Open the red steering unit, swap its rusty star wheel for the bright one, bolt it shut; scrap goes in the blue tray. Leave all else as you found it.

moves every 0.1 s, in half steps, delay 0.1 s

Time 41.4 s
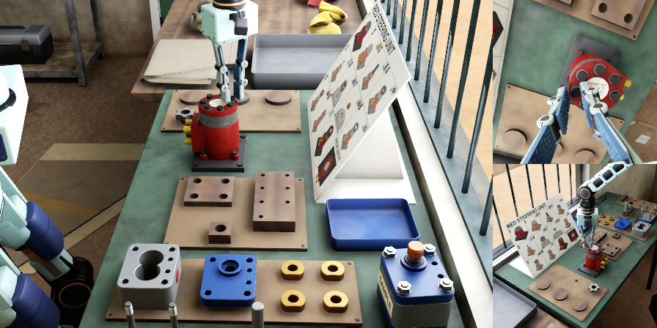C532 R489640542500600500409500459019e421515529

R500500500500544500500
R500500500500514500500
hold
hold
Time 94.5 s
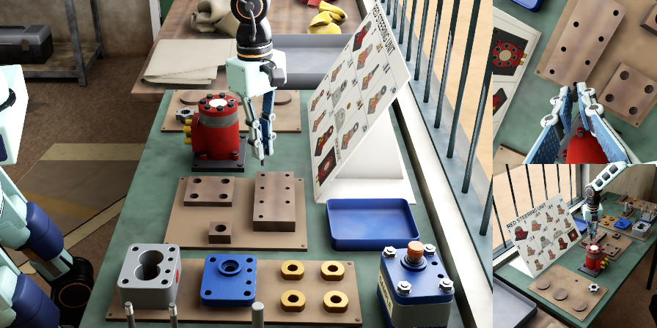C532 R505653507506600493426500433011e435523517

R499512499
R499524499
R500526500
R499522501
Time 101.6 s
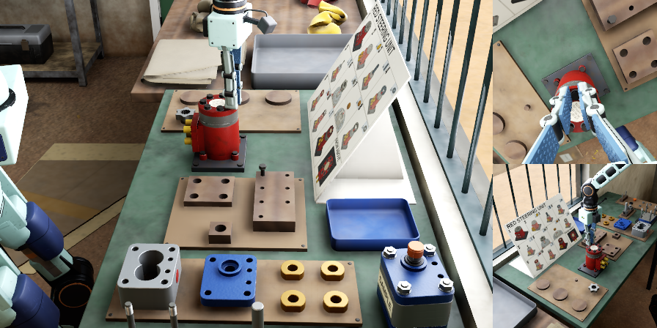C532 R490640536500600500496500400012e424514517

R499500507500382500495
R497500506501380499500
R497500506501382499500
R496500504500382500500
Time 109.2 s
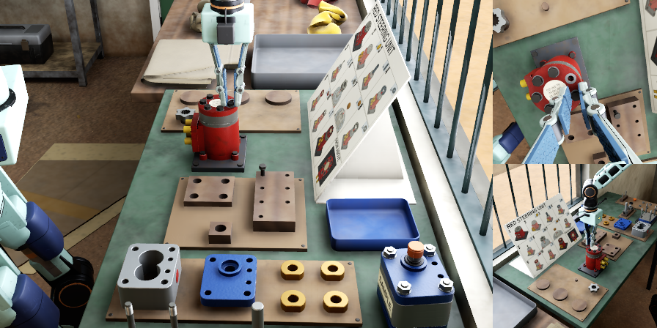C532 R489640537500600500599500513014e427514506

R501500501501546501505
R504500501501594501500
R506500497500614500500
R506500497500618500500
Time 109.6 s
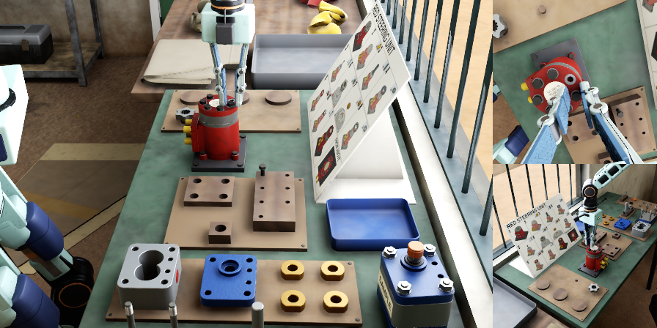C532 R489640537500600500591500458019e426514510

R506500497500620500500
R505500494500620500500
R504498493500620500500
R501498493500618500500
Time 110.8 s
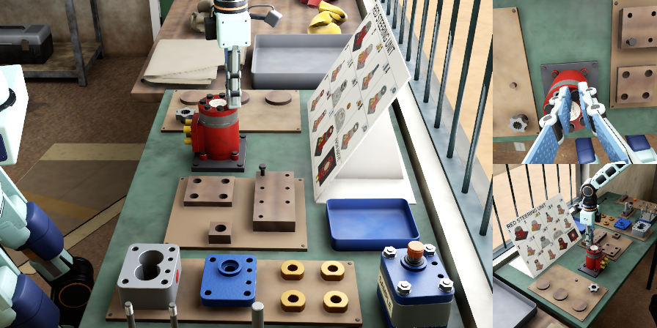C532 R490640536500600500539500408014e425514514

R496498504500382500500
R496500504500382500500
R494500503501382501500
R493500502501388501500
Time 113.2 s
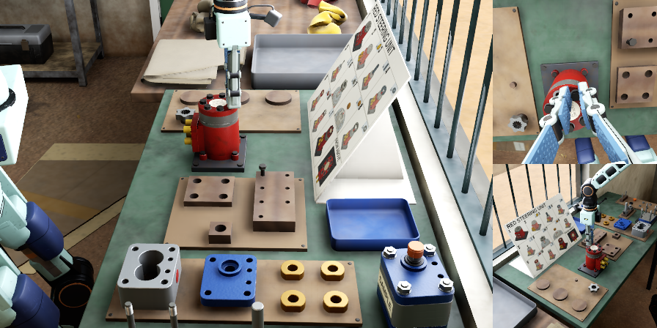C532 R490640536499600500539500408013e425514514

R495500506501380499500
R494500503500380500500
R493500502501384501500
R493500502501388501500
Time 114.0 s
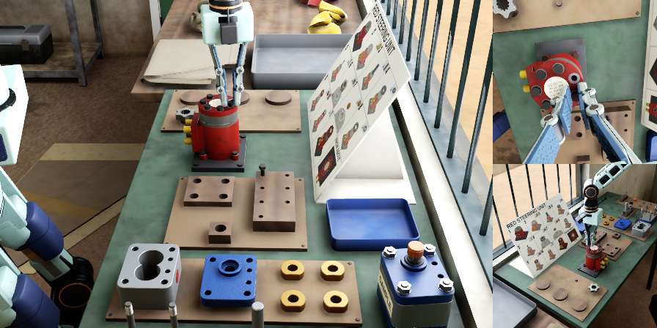C532 R489640537500600500600500508015e427514507

R506500500500614500500
R506500497500620500500
R506500497500618500500
R504500496500620500500
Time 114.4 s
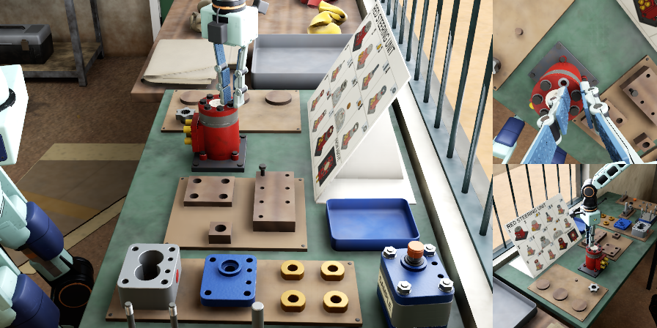C532 R490640537500600500571500430019e425514513

R503498494500618500500
R501498493500618500500
R500500494500618500500
R498502496500602500490
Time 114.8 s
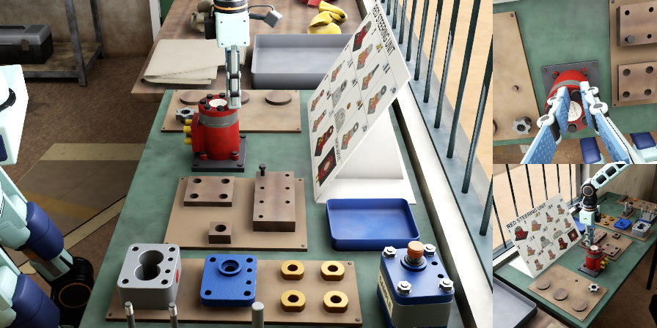C532 R490640535500600500479500402019e424514519

R500500500500518500500
R501500501500428500500
R502500507500388500500
R502500507500382500495
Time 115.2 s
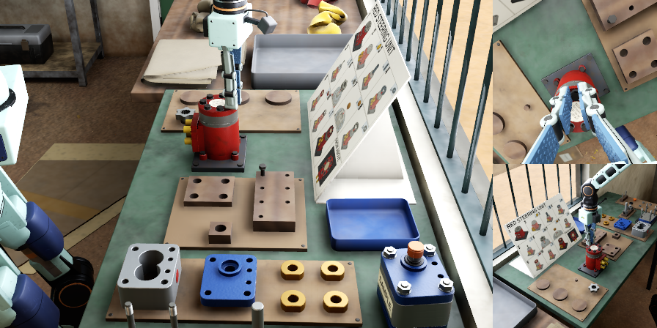C532 R490640536500600500495500400012e424514517

R499498507501380499495
R497498506501382499500
R497500506500380500500
R496500504501384501500
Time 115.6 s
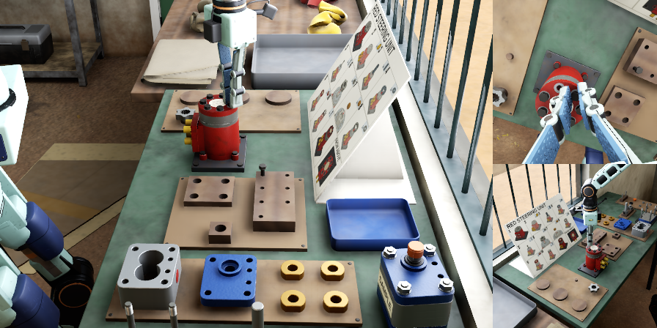C532 R490640537500600499582500442012e426514511

R494500503501380501500
R494500503501388501500
R496500502500432500500
R499500501500486500510
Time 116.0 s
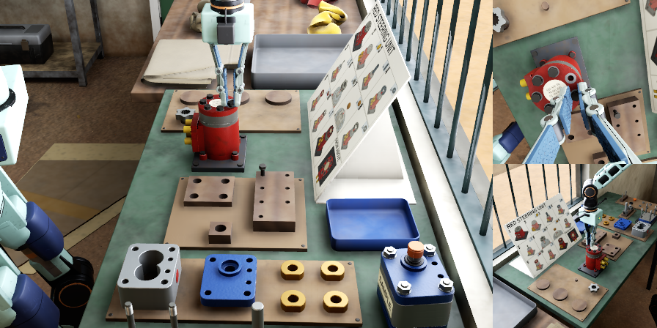C532 R489640537500600499599500511012e427514506

R501500501501546501507
R506500500501594501500
R506500497500616500500
R506500497500618500500
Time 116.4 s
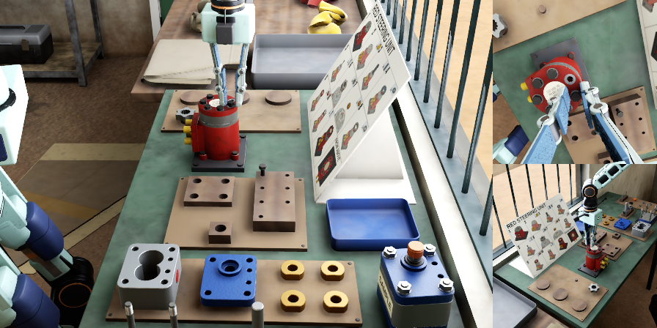C532 R489640537500600500595500468019e426514510

R504500496500620500500
R504500496500618500500
R503500494500618500500
R503500494500620500500
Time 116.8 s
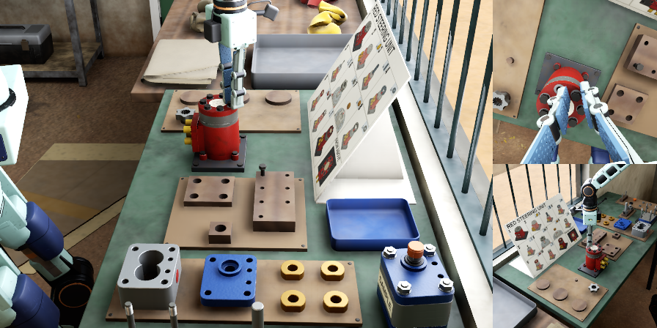C532 R490640536500600500534501406019e425514516

R500500494499618501500
R498500496499600501489
R499500499500520500500
R500500503500430500500
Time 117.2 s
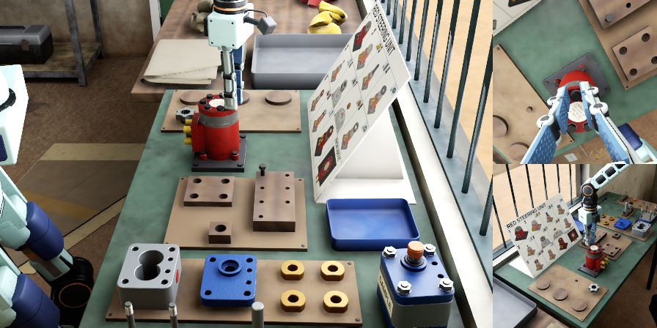C532 R490640535500600500460500408015e423514520

R502500507500388500500
R502500507501380499500
R499500507501378499495
R497500506501380499500
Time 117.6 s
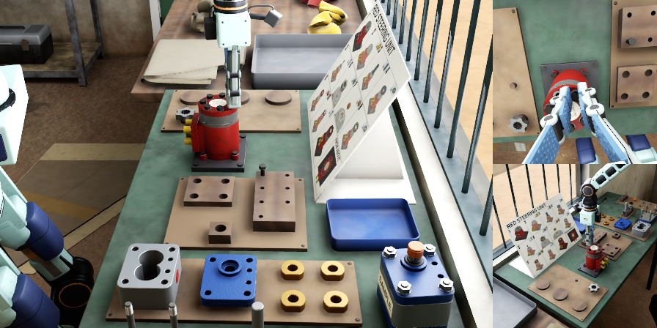C532 R490640536500600500539500408012e425514514

R497500506500382500500
R496500504500382500500
R494500503501382501500
R493500502501388501500
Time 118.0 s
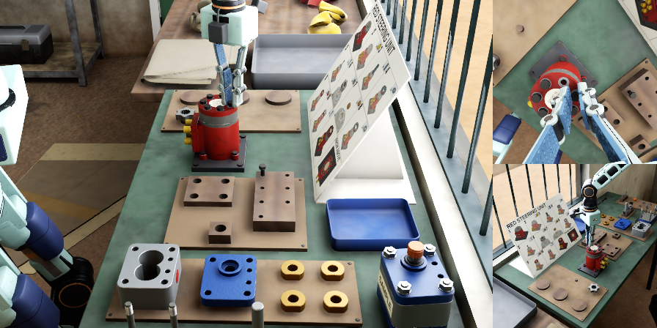C532 R489640537500600499596500473012e427514508

R496500502500430500500
R499500501500476500500
hold
hold
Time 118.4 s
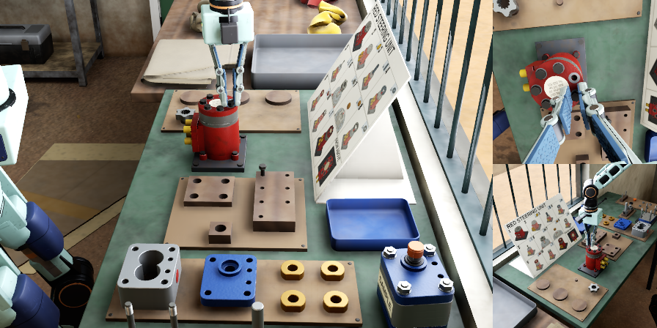C532 R489640537500600499599500515012e427514506

R501500501501550501510
R504500501501600501507
R506500500500618500500
R507500496499620499500
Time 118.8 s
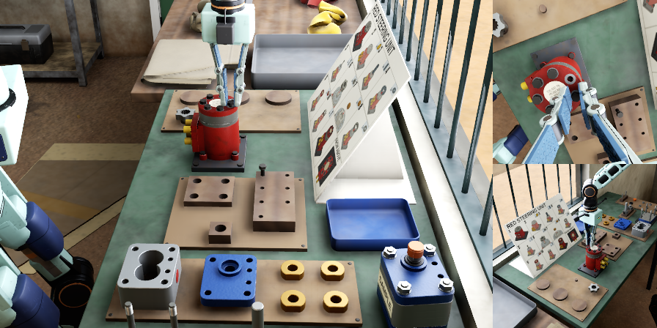C532 R489640537500600500590500457019e426514510

R505500494500618500500
R504500496500618500500
R503500494500620500500
R503500494500620500500
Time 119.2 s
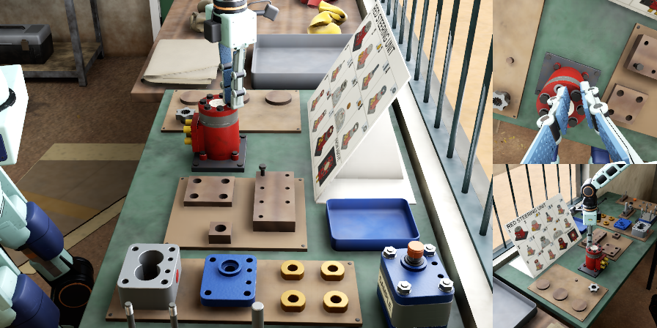C532 R490640536500600500523500403019e425514516

R500500494500618500500
R498500496500600500489
R499500499500520500500
R500500503500428500500
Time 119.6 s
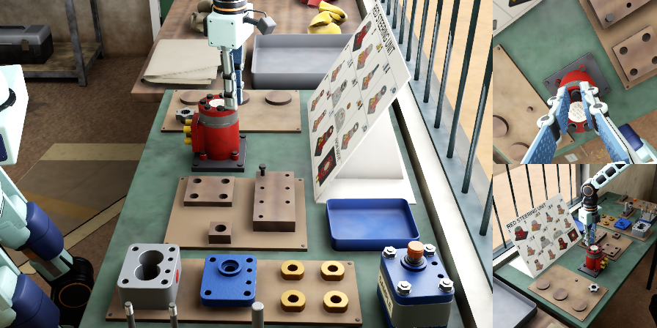C532 R490640535500600500460500408014e423514520

R502498507500388500500
R502498507500380500500
R499498507500380500495
R497498506501382499500
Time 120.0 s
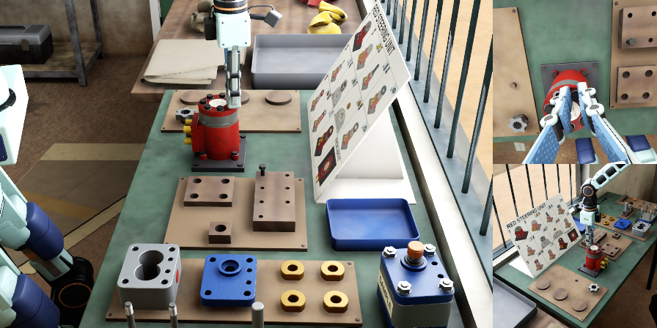C532 R490640536500600499550500413012e425514514

R496498504501382499500
R496498504500380500500
R494498503501384501500
R493498502501390501500
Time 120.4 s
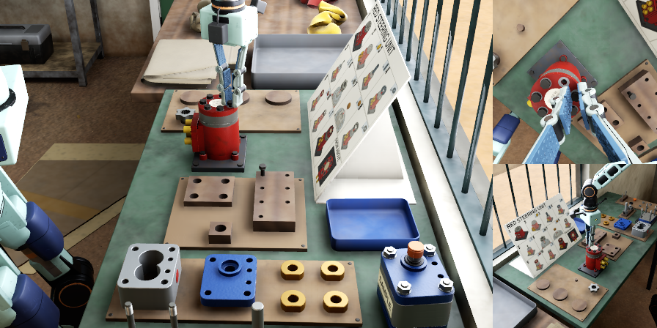C532 R489640537500600499596500473012e427514508

R496498502500430500500
R499498501500486500510
R501498501500546500507
R504500498500594500500
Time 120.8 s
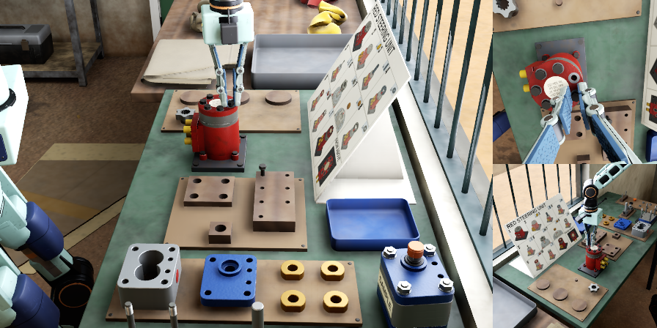C532 R489640538500600500600500508018e427514507

R507502498500616500500
R506500497500620500500
R504500496500618500500
R504500496500616500500
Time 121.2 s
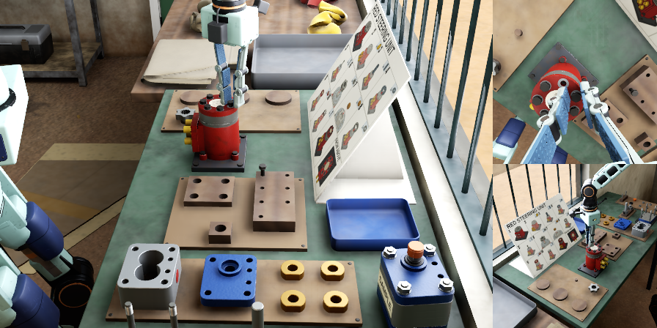C532 R490640537500600500571500430019e425514513

R503500494500620500500
R501500493500618500500
R500500494500616500500
R500500494500604500489
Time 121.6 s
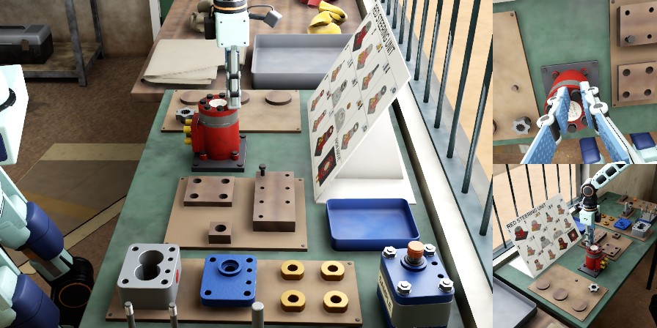C532 R490640536500600500490500400019e424514519

R500500500500520500500
R500500503500428500500
R502500507500388500500
R499500507500380500500
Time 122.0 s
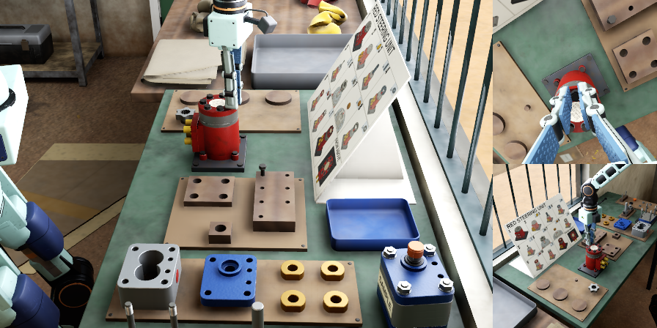C532 R490640536500600500495500400012e424514517

R499500507501380499495
R497500506500382500500
R496500504500384500500
R496500504501384501500
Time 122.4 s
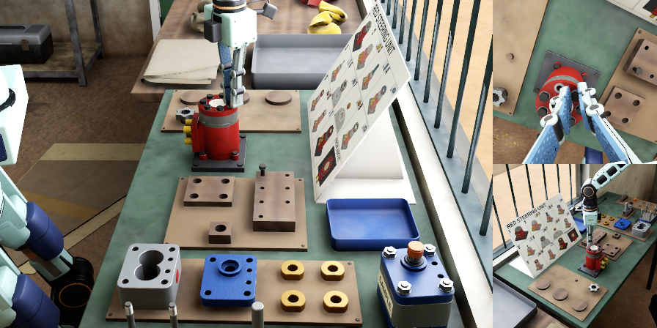C532 R490640537500600499575499434012e426514511

R494500503501382501500
R493500502501390501500
R496500502500430500500
R499500501500486500510
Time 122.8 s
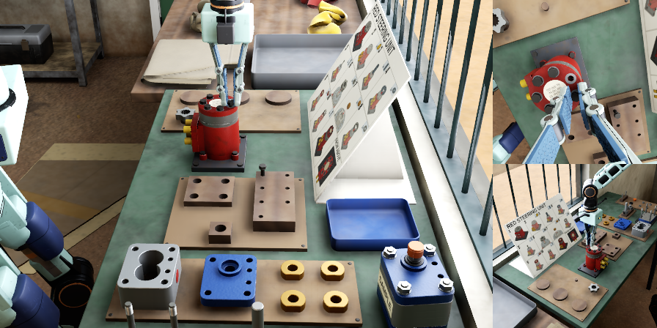C532 R489640537500600499599500513012e427514506

R503500500501548501507
R506500500501594501500
R506500497500614500500
R506500497500620500500
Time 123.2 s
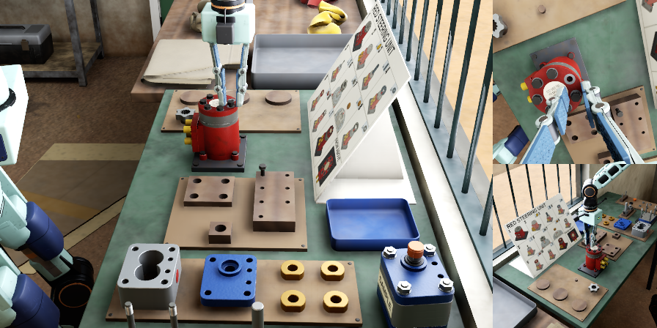C532 R489640537500600500595500469022e426514510

R506500497500620500500
R504500496500620500500
R503500494500618500500
R501500493500616500500
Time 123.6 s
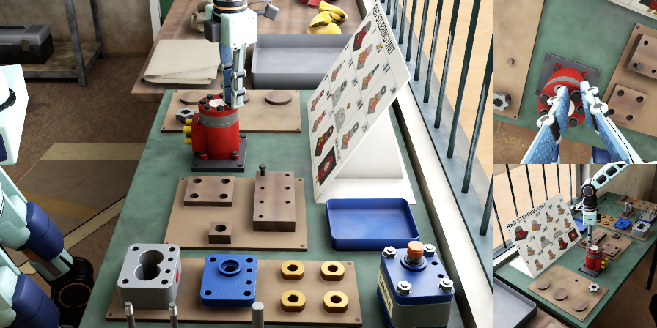C532 R490640536500600500523500403019e425514516

R500500494499616501500
R498500496499602501489
R500500500500518500500
R500500503501430499500
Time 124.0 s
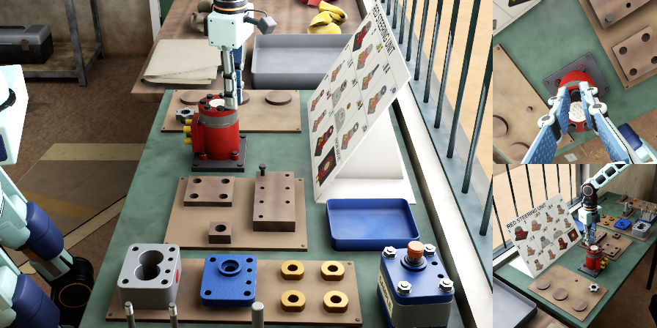C532 R490640535500600500466500406013e423514520

R500500506501388499500
R499500507500382500500
R499500507500382500495
R497500506500382500500
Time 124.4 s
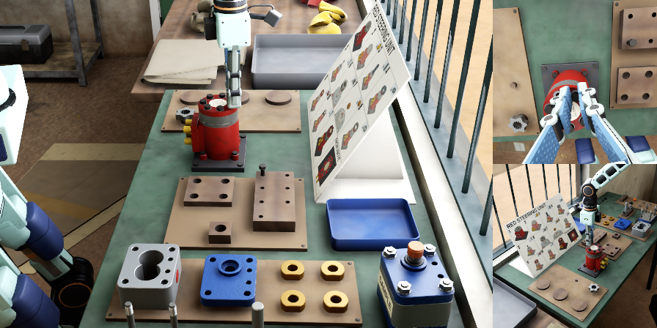C532 R490640536500600500540500408012e425514514

R496500504500382500500
R494500503500380500500
R493500502501384501500
R493500502501390501500
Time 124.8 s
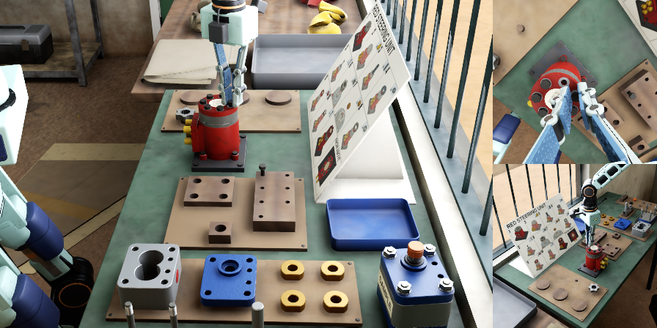C532 R489640537500600500599500485012e427514508

R494500500500432500500
R497500500500476500500
hold
hold
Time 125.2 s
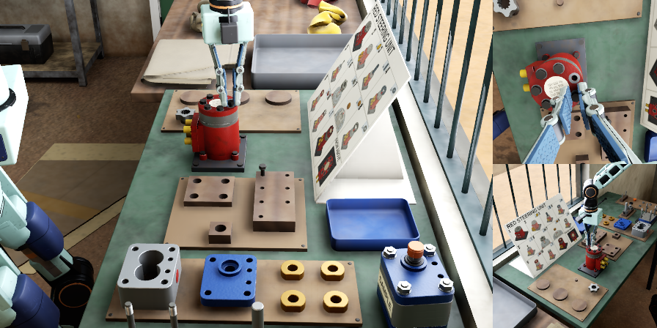C532 R489640537500600500599500515012e427514506

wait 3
R500500500501510501510
R503500500501550501507
R506500500500594500500
R506500500500614500500
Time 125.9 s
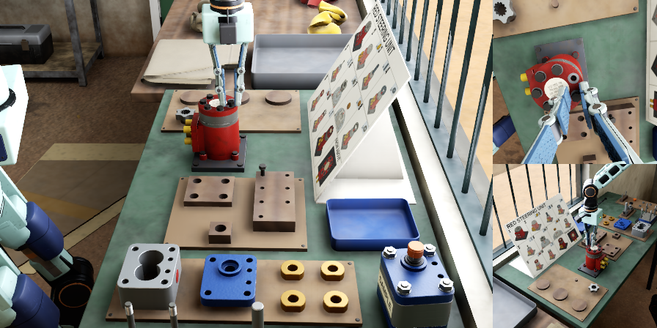C532 R489640537500600500598500478019e427514508

R506500497500618500500
R507500496500618500500
R507500496500618500500
R503500494500618500500
